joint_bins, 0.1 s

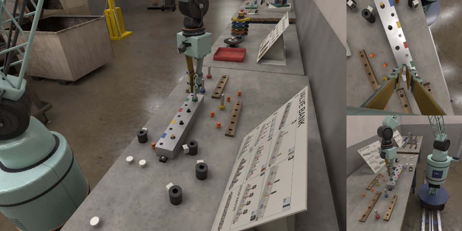R joints 41 29 111 -1 40 166, 552 -452 120, 0 0 -100, 45 89 -1, 14. Torso joints 37. Base. Camera -244 -726 582, 73 36 -59, 40 -92 -7

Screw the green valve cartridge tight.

128 128 128 128 128 128 0 128 128 128 128
